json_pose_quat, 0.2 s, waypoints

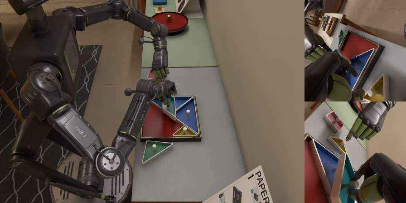R 471 -48 110, 37 3 -93, 30 94 15, 5, tips 15 31 124, 16 58 126, 7 45 63, -10 43 56, -22 42 51. L 464 117 97, 30 -13 -94, 40 92 0, 17, tips 15 -24 124, 15 -69 125, 6 -43 73, -10 -40 66, -22 -39 60. Base. Camera 369 -861 912, 3 71 -70, 100 -7 -3
{"right": {"position": [0.471, -0.048, 0.110], "rotation": [0.184, 0.165, 0.968, 0.045], "gripper": 0.005, "thumb": [0.015, 0.031, 0.124], "index": [0.016, 0.058, 0.126], "middle": [0.007, 0.045, 0.063], "ring": [-0.010, 0.043, 0.056], "little": [-0.022, 0.042, 0.051]}, "left": {"position": [0.464, 0.117, 0.097], "rotation": [0.164, 0.201, 0.965, -0.033], "gripper": 0.017, "thumb": [0.015, -0.024, 0.124], "index": [0.015, -0.069, 0.125], "middle": [0.006, -0.043, 0.073], "ring": [-0.010, -0.040, 0.066], "little": [-0.022, -0.039, 0.060]}, "base": [0.000, 0.000, 0.000]}

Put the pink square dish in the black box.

{"right": {"position": [0.422, -0.035, 0.108], "rotation": [0.181, 0.164, 0.969, 0.042], "gripper": 0.000, "thumb": [0.016, 0.040, 0.122], "index": [0.017, 0.049, 0.123], "ring": [-0.010, 0.043, 0.055], "little": [-0.022, 0.041, 0.052]}, "left": {"position": [0.459, 0.144, 0.097], "rotation": [0.165, 0.120, 0.979, -0.020], "thumb": [0.014, -0.024, 0.125], "index": [0.015, -0.069, 0.126], "middle": [0.006, -0.043, 0.074], "little": [-0.021, -0.039, 0.060]}}
